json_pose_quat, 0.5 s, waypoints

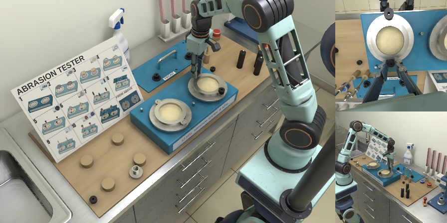R 499 -78 138, -1 0 -100, -22 98 1, 23. Base. Camera -91 670 1002, 46 -46 -76, -70 -72 1
{"arm": {"position": [0.499, -0.078, 0.138], "rotation": [0.004, 0.111, -0.994, -0.002], "gripper": 0.023}, "base": [0.000, 0.000, 0.000]}

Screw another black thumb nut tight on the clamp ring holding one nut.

{"arm": {"rotation": [0.002, -0.099, -0.995, 0.000], "gripper": 0.017}}
